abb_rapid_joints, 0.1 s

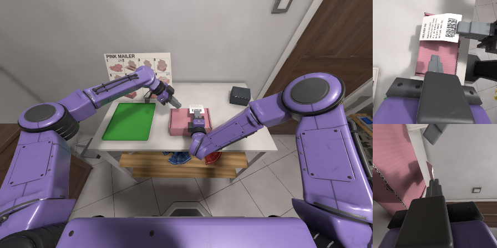R joints 117 10 42 120 -130 -106 83, 553 -54 148, 99 -1 -14, 14 0 99, 0. L joints 97 30 78 71 -29 -72 -39, 609 44 152, 0 -62 -79, -100 -1 0, 0. Torso joints 703. Base. Head 0 52. Camera 125 0 612, 61 0 -79, 0 -100 0
T_ROB_R: MoveAbsJ [116.6,9.9,41.8,119.8,-129.9,-106.1,82.8], vmax, fine, tool0;
T_ROB_R: g_MoveTo 0.4;
T_ROB_L: MoveAbsJ [97.3,29.6,77.8,70.8,-28.6,-72.4,-39.3], vmax, fine, tool0;
T_ROB_L: g_MoveTo 0.0;
Set_torso [703.2];
Set_base [0.0,0.0,0.0];
Set_head [-0.1,52.1];

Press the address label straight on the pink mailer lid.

T_ROB_R: MoveAbsJ [115.8,8.3,43.2,119.7,-128.6,-107.8,83.2], vmax, fine, tool0;
T_ROB_R: g_MoveTo 3.9;
T_ROB_L: MoveAbsJ [97.3,29.4,77.8,70.8,-28.7,-72.3,-39.2], vmax, fine, tool0;
